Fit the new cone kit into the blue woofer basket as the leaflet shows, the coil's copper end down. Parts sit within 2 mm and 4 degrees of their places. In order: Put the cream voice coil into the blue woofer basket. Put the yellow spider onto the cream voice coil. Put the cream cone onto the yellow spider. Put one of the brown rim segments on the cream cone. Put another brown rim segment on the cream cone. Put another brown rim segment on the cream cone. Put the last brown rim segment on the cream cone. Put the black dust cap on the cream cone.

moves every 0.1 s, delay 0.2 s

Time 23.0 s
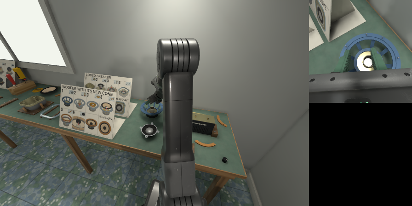C536 R490628431451574547569499572044e516525334

R471459480496496496500
R476467483497497496500
R483476487498498497500
R492487493498499499500
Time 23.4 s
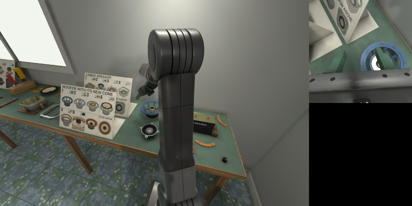C536 R477609423455580539565499576066e511518318

hold
hold
hold
R500499499
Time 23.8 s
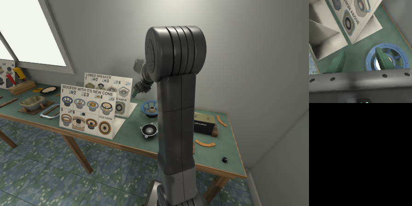C536 R474606421455581537564500577066e511517316

R500497499
R501492499e500493499
R501484499e500484500
R501477499e500478500
R500473499e500477498
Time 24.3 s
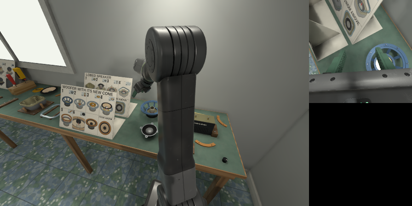C536 R474606421455581538564500577066e511516315

R500474499e500478498
R500476499e500479499
R501479499e500479500
R501479499e500479500
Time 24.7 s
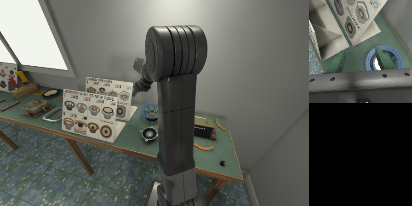C536 R474604421455581538564500577066e511516315

R501479499e500479500
R501479499e500479500
R501479499e500479500
R500483499e500480501
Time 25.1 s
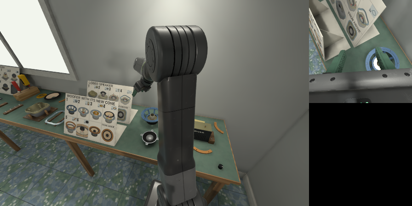C536 R474604421455581538564500577066e511516315

R500490499e499485502
hold
hold
hold
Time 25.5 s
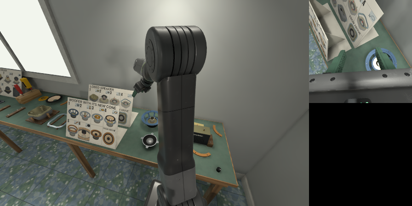C536 R474606421455581537564500577066e511517316

hold
hold
B500501500
B500505500
B500510500
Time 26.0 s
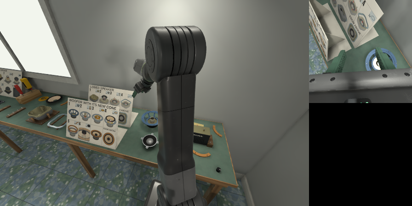C536 R474606421455581538564500577066e511517316

B499515501
B499520501
B499526501
B499531501
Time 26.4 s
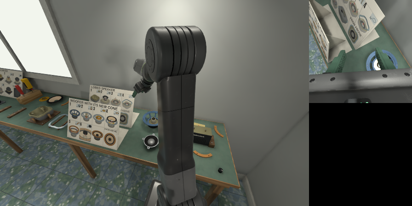C536 R474606421455581538564500577066e511517316

B499535502
B498539502
B498544502
B498548502
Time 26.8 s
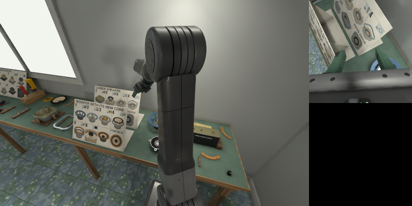C536 R474606421455581538564500577066e509517316

B498552502
B498556502
B498560502
B498563503
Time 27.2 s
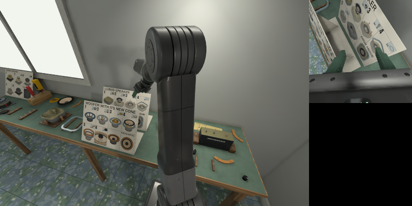C536 R474606421455581538564500577066e511517316

B497565503
B497567503
B497570503
B497572503
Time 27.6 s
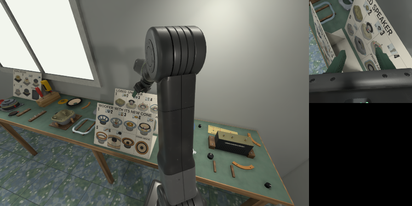C536 R474606421455581538564500577066e507517317

B497573503
B497574503
B497575503
B497576503
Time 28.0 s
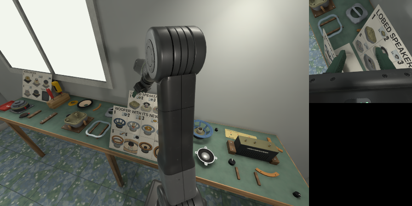C536 R474606421455581538564500577066e511517316

B497576504
B497575504
B497574503
B497573503
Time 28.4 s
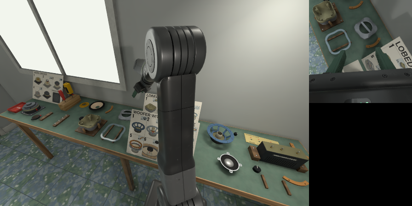C536 R474606421455581538564500577066e511517316

B497572503
B498570503
B498568503
B497566503
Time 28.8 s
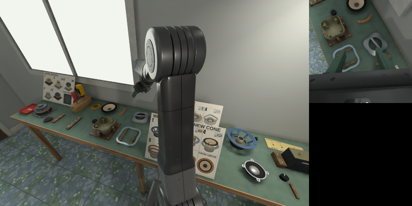C536 R474606421455581538564500577066e508517317

B497563502
B498559502
B498556503
B498552503
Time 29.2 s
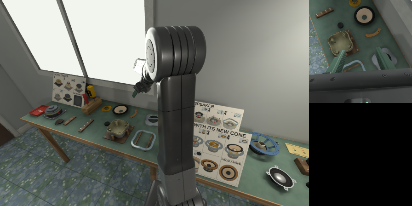C536 R474606421455581538564500577066e511517315

B498548502
B498544501
B498540501
B499535502
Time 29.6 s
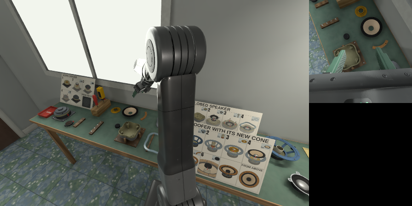C536 R474606421455581538564500577066e511517315

B499531502
B499526501
B499520501
B500515501
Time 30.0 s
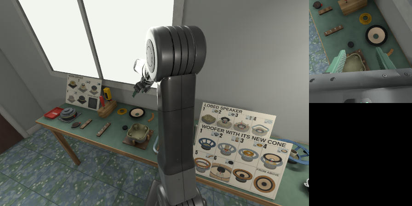C536 R474606421455581538564500577066e510517316

B500510500
B500505500
hold
hold
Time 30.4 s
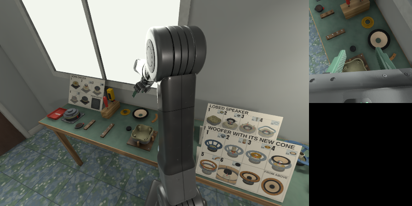C536 R475606421455581538564500577066e511517315

hold
hold
R491516511
R483532522
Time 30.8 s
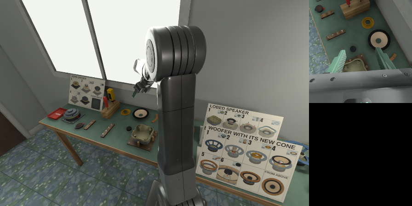C536 R474606421455581538564500577066e511517316

R478541528
R479538528
R479538527
R479538527
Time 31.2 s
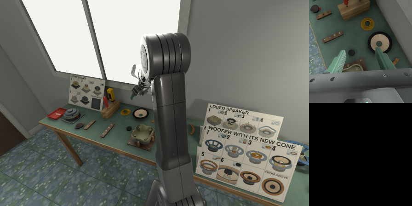C536 R467619430455581537564500577066e504525331

R479538527
R480538527
R480538526
R479537526
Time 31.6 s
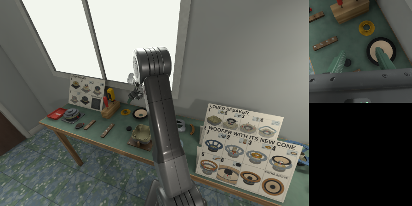C536 R458636443455581537564500577066e497537347

R479537527
R479538527
R479538527
R479537527501500501500
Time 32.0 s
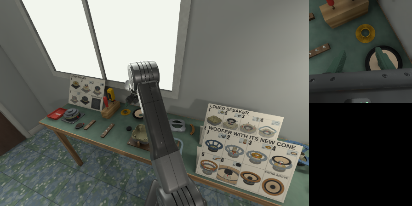C536 R450651453455581537564500577066e491548357

R480535526
R482532523
R487524517
R492514510
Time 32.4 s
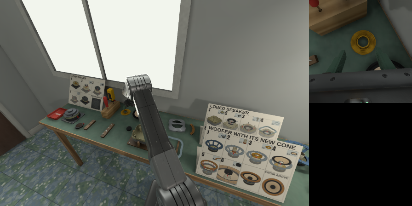C536 R440670466455581537564500577066e483570370

R497505504
hold
hold
R496508504
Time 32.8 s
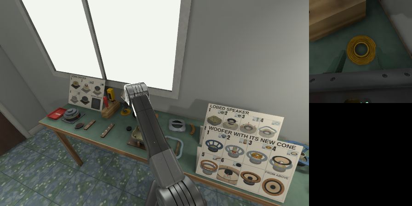C536 R436676470455581537564500577066e481576372

R491518508500499500500
R490524507
R492520505
R496514502
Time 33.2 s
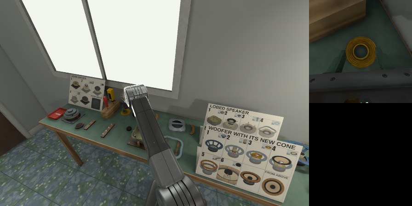C536 R434681473455581537563500577066e479584375

R498508501
hold
R500500499
R501499499501500500472
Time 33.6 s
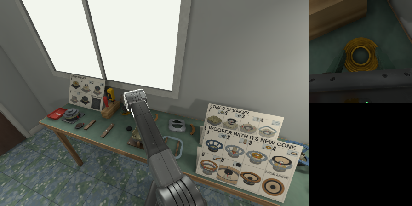C536 R432687474454581537563500577066e478588376

hold
R500498499500500500500
hold
hold
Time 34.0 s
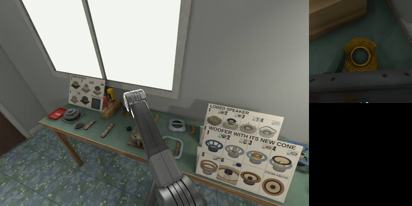C536 R432687474454581538563500577056e478588376

hold
hold
R501499499500500500492
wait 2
R501483499500502500500
R501465499500503500500
R501450499500504500500
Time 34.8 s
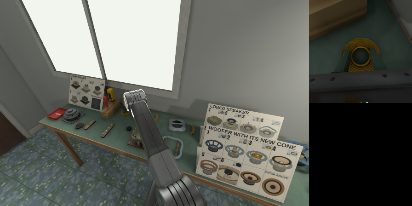C536 R432687474455581537564500577043e478587375

R503447498500506500500
R512448494500506500500
R524455488500506500500
R537468482500507500500
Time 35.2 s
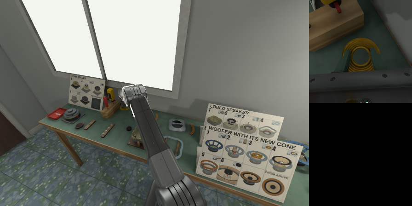C536 R433669474457581540568500573043e479576371

R545480477500507500500
R549487475500506500500
R550488475500506499500
R550488475499506499500
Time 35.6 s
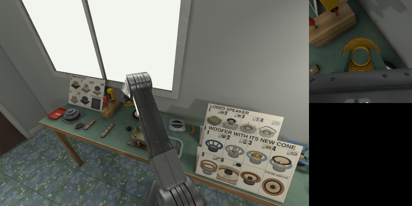C536 R449654466461580545576500565043e489554362

R550488475499506500500
R550488475500507500500
R550488475500507500500
R550488474500506499500
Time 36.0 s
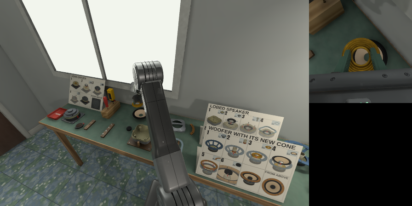C536 R471650456466581548581500558043e499542354

R550488475500506499500
R550488475499506500500
R550488475499507500500
R550488475500507500500
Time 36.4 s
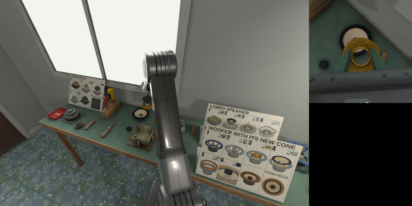C536 R492645445471581551587500550043e509533345

R550488475500506500500
R550488475500506500500
R550488475500507499500
R549488474500507499500
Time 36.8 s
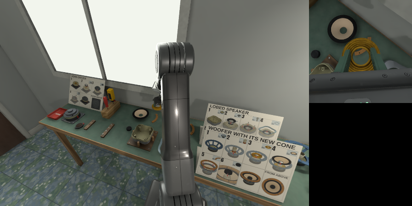C536 R513640435475581554591500541043e519526336

R549488474499506500500
R550488475499506500500
R550488475500507500500
R549489474500507500500
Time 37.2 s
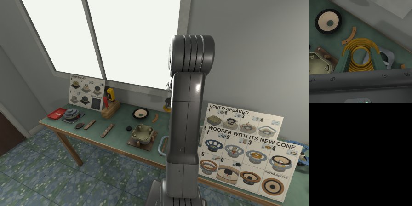C536 R531635426480581555594500534043e524522329

R549488475500507499500
R550488475500506499500
R550488475500506500500
R549488475499507500500
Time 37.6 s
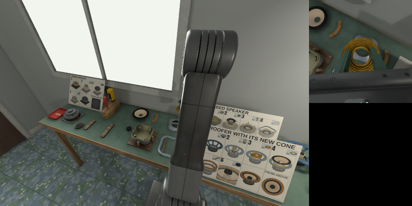C536 R553630415486581557597500524043e531519320

R549488475499507500500
R549489475500506499500
R549489475500506499500
R549488475500507500500
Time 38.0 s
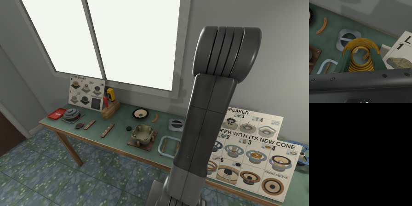C536 R577625403492581558599500514043e538517312

R549488475500507500500
R549489475500507500500
R549488475500507499500
R549488475499506499500
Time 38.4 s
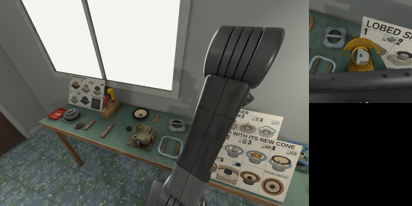C536 R598620393497581559600500504043e543517309

R549488474499506500500
R549489475500507500500
R549489475500507499500
R548488475500507499500
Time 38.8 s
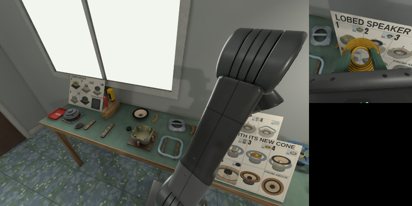C536 R620615382503581558600501495043e550518307

R546489476500506500500
R538490480500505500500
R527493486500504500500
R513496493
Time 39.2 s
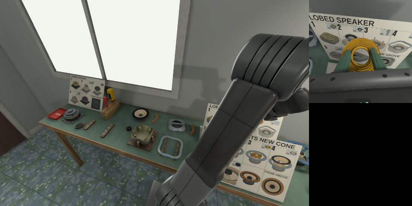C536 R640611371508581558599501485043e558521306

hold
R498499499
hold
hold
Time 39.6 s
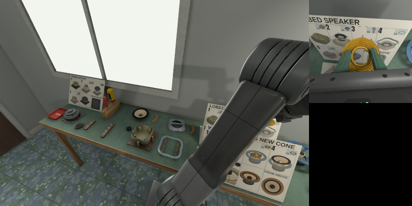C536 R645609369510581558598501483043e560522305

R499499500
R498499501
R497499501
hold
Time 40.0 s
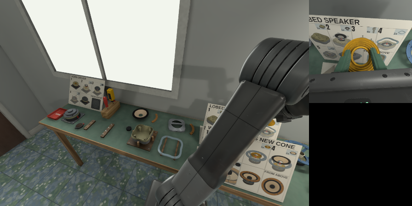C536 R645609369510581558598501483043e560522305

R498499500
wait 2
B500498500
B500490500
B500479500
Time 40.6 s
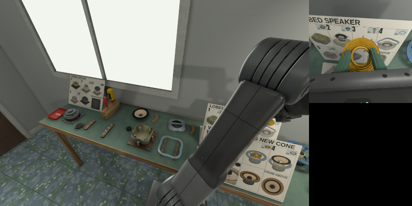C536 R645609369510581558598500483043e560521305

B500467501
B500457501
B500449501
B500442500
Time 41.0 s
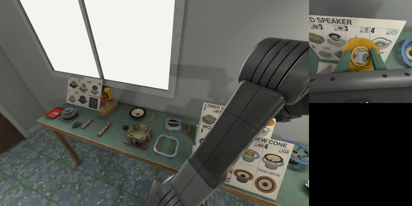C536 R645609369510581558598500483043e560521305

B499437501
B499434501
B500433501
B500434501
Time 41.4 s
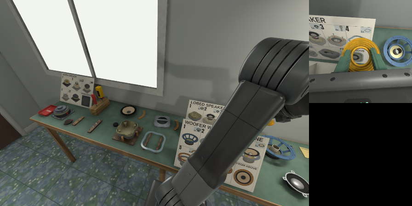C536 R645609369510581558598500483043e557521306

B500436501
B500441500
B500448500
B500456501
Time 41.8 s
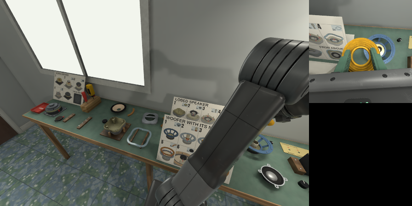C536 R645609369510581558598501483043e559521306

B500465501
B500475500
B500487500
hold
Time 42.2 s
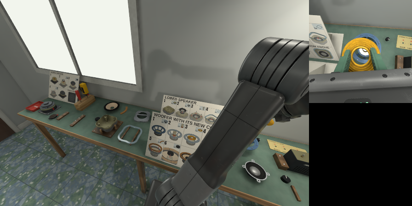C536 R644609369510581558599501483043e557521306

hold
hold
hold
hold
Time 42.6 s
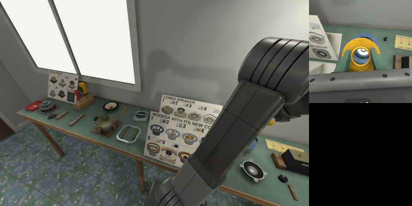C536 R645609369510581558599500483043e560521305

hold
hold
R501521507
R503544514
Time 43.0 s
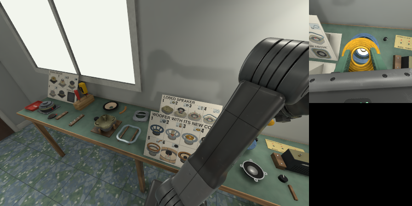C536 R645609369510581558598501483043e560521305

R504555518
R504553518500500499500
R503552517
R503552516
